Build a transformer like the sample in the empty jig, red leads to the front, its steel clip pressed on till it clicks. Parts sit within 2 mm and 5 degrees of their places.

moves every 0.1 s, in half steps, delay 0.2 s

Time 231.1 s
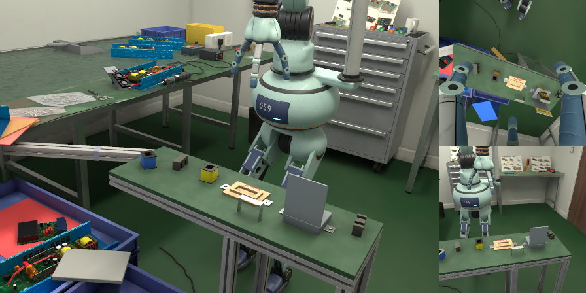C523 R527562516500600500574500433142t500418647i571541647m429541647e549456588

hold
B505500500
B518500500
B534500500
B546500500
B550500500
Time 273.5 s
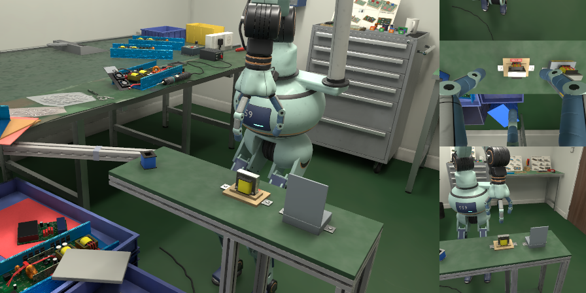C523 R523587484500600500545500411103t500440647i551530647m448530647e532468549

hold
hold
hold
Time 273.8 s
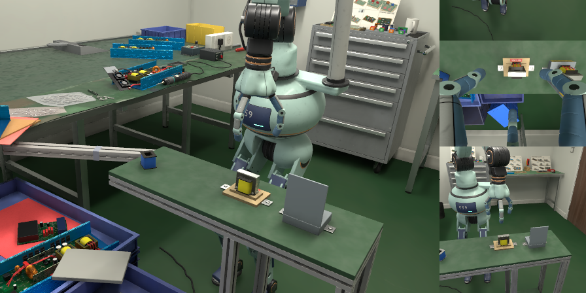C523 R523587484500600500545500411103t500440647i551530647m448530647e532468549

done
